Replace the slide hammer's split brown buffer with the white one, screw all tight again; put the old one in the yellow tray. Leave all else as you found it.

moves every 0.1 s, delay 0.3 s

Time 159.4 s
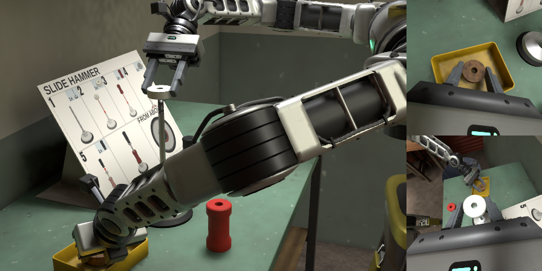C520 R477568502474564428406500533049e549540585 L451631461467572561588500547048e510551384

R501502500
R501504500 L500499500
R500506500 L500497500
R500505500 L500491500
R500503500 L500484499
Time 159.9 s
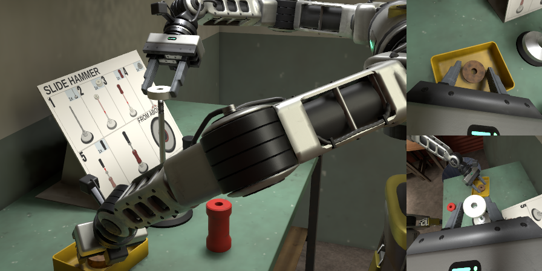C520 R477568502474564428406500533049e549541585 L451631461467572561588500547058e510551384

R500502500 L501473497
L504464495
L512461491499502499500
L522465489499506499500
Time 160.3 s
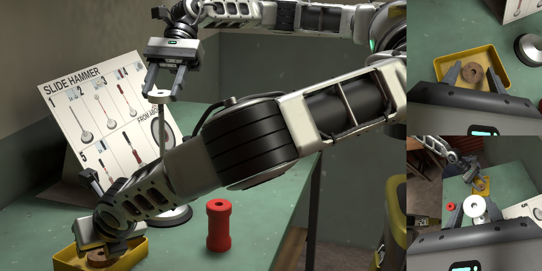C520 R477570502474564428406500533049e549542585 L451625461467572561588500547058e511546382

L535477491500512500500
L547490494502517501500e525504473
L556501498506520501500e526513475
Re500497500 L560508503511522502500e526521478
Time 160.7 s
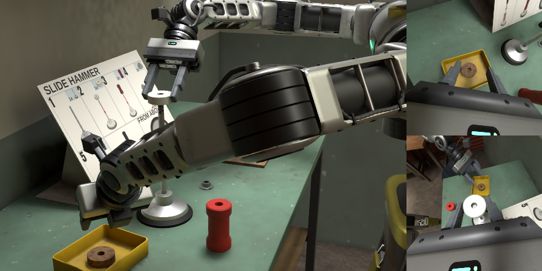C520 R477570502474564428406500533049e549542585 L458610457471572563591500541058e518538372

L558512508516522502500
L553512510519521501500
L545511510520518500500
R500500500 L535507509519514499500
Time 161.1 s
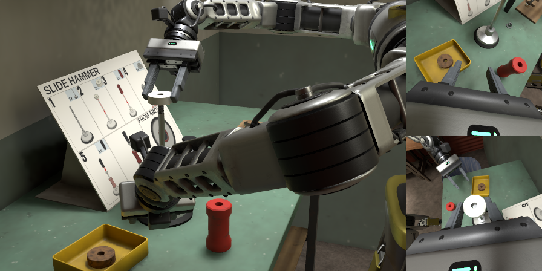C520 R477571502475564428406500533049e549541585 L480610456488566574599500516058e527543364

L524504507514509499500
L514503504509505499500
L507501502505503499500
hold
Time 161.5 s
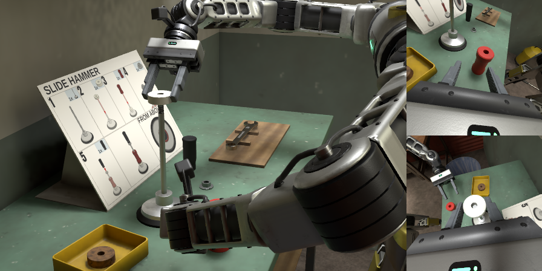C520 R477570502474564428406500533049e549541585 L501615461512540591599500487058e532556362

hold
hold
hold
hold
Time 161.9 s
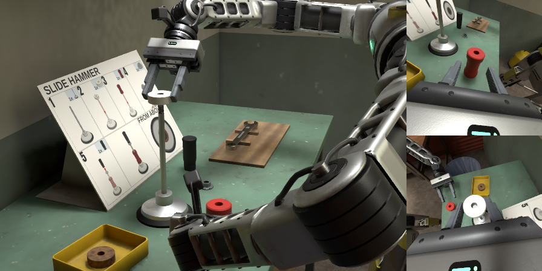C520 R477570502474564428406500533049e549541585 L503615461515534593599500484058e532557362

hold
R500507500 L501506505500500500512
R500515500 L502513512
R500525500 L503519522
R500533500 L505521530
R500536500 L505518531
R500538500 L504514526
